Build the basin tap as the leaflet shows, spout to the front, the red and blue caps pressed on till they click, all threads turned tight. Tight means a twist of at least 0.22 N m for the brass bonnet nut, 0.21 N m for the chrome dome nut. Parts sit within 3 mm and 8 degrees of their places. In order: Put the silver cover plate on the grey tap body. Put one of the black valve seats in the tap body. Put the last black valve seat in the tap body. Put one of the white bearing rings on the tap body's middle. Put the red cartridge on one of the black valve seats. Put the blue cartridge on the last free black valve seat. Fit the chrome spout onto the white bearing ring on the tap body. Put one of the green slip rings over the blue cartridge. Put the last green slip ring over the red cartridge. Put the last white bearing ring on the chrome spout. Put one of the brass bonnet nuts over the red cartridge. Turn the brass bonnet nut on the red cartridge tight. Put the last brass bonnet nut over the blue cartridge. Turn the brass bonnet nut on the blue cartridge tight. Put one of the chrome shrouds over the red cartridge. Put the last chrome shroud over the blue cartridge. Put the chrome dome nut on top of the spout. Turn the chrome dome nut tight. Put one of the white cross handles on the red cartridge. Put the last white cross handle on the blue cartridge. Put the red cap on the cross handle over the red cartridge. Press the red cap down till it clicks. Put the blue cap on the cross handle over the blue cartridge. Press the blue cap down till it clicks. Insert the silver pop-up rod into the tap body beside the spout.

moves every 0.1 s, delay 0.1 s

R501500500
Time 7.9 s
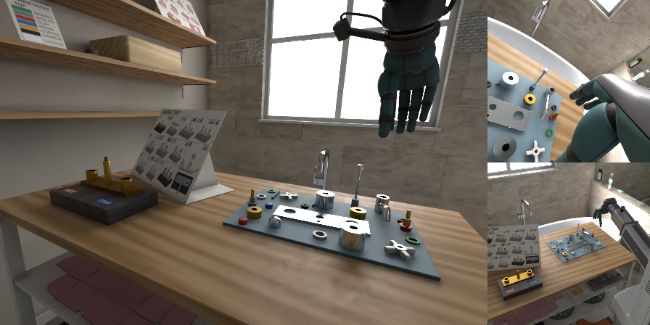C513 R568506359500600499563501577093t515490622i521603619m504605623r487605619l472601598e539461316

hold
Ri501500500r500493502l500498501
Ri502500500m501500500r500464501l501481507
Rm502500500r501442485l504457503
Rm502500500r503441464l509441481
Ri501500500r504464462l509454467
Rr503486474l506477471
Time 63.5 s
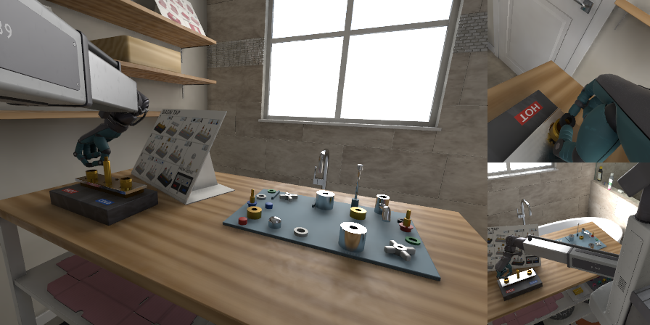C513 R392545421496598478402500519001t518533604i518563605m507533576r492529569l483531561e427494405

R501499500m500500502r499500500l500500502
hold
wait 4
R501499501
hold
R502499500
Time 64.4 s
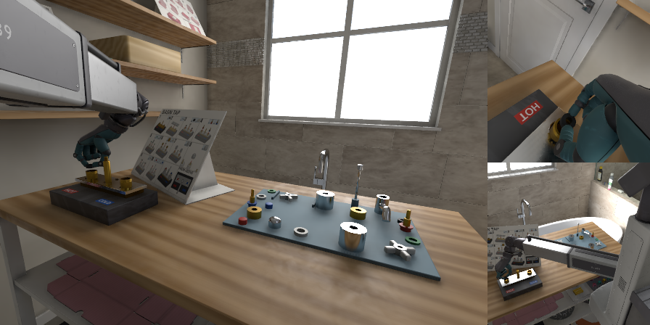C513 R392545421496598478402500519001t517533604i518563605m507533577r491529570l482531562e427494405

hold
R501501500499500498500
R501504500498500495500
R501505500497500494500
R501505500
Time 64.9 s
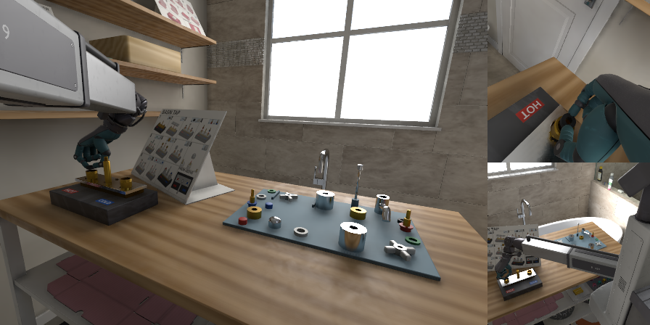C513 R392547421502597476402506519001t517533604i518563605m507533577r491529570l482531562e424494406

R501504500499500499500
hold
hold
Rt501501499i501498499r500500499
R502499500t500501500i500499500r500500499
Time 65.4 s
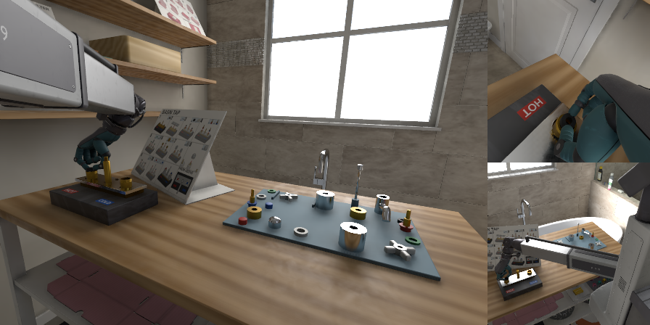C513 R392548421502597475402507519001t517533604i518563605m507533577r492529570l482531562e424495407

Rt500499500i500501500r499500500l500500499
R501498500r499500500l500500499
R501497500t500499500i500501500r500500499l500500501
R501494500r501500500l500500501
R504478500500504500500t500498500i500502500
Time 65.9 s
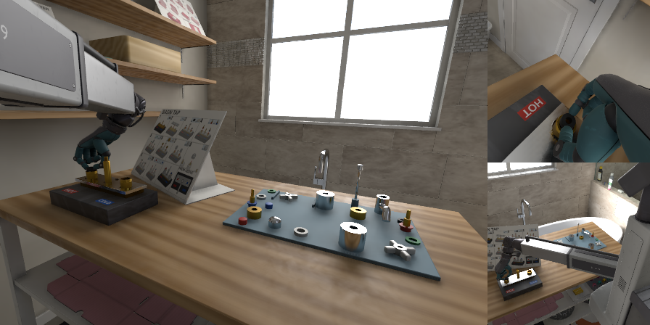C513 R392546421502597475402507519003t517531604i518565605m507533578r491529570l482531562e424494407

R507460500500508500500t500495499i499505500m500500502r500500501l501500502
R509450499500511500500t500494501i499505500m500501505r500501503l501500504
R509448499500512500500t500496500m499502507r500500504l500501506
R509448499500512501500m499502506r500501503l500501505
R511448499500513501500r500501503l500502504
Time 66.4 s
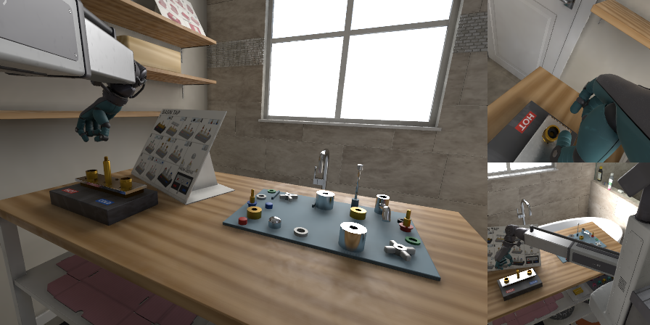C513 R395524420498597475407508536012t517525604i517570605m506535583r492530574l482531567e428477402

R516450499500514501500m500501502r499501503l500501502
R523455497500514501500l500501502
R535466495500514500500m500501501
R547478494500515500500
R552490493500514500500
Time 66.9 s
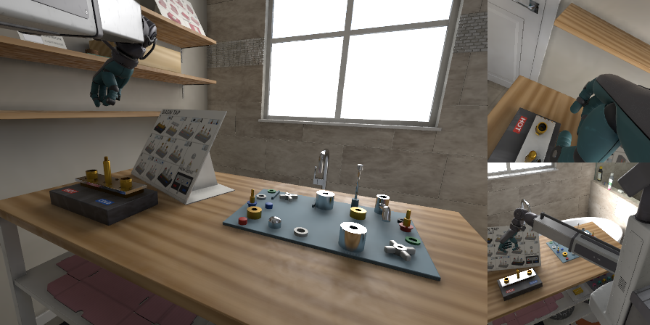C513 R411500418490597478421506561013t517525604i517570605m506536586r491531578l482532570e442454390

R554497493500513500500
R554500493500512500500l501500501
R554501493500512500500
R554501492500512500500
R554500492500512500500
